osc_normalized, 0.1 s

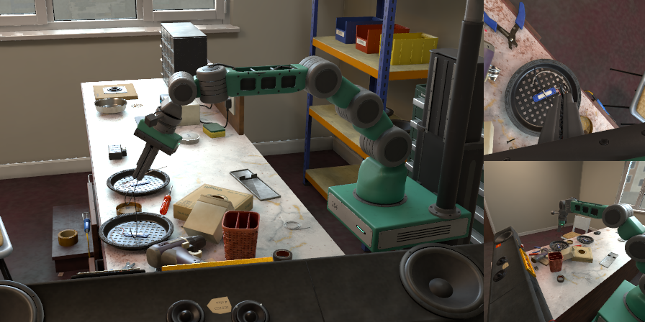R 777 -34 192, 44 -11 -89, 75 -51 43, 2. Camera 1007 1463 830, -30 -88 -37, -95 32 1

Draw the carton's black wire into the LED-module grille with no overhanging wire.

[0.000, 0.007, -0.097, 0.000, 0.000, 0.000, 0.92]
